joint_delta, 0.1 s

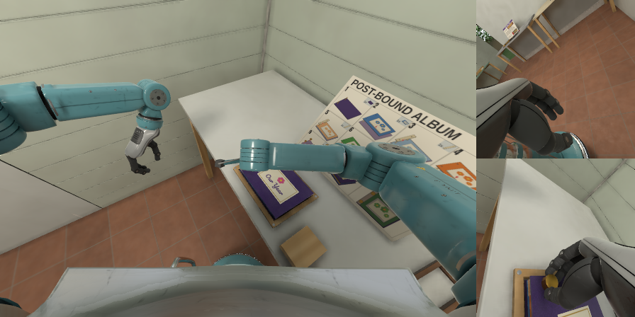R joints 68 20 -86 110 25 -97 94, 458 -36 882, 0 0 -100, 99 -15 0, 15, tips 10 32 124, 25 62 125, 6 64 125. L joints 97 38 -107 87 102 -108 -162, 431 288 927, 0 0 -100, 86 -52 0, 33, tips 15 -23 124, 24 -70 125, 7 -71 126. Torso joints 315. Base. Head 0 54. Camera 138 0 1361, 58 0 -81, 0 -100 0

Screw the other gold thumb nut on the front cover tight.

R533571474531541670335501t500499500i500500500m500501500 L500500500500500500500499t500500500i500500500m500500500 B500500500
